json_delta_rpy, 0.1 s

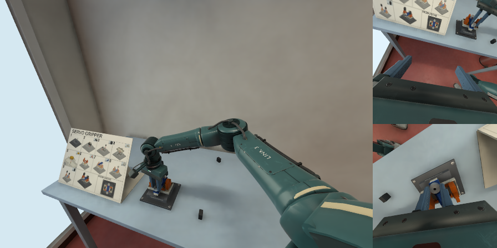R 534 -120 889, 0 0 -100, 85 53 0, 25. L 439 270 982, 51 -52 -69, -71 -71 0, 110. Base. Camera 111 -44 1362, 81 -44 -39, -48 -88 0

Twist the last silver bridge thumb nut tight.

{"right": {"rotation": {"roll": 0.0, "pitch": 0.0, "yaw": -11.3}, "grip": 0.11}}
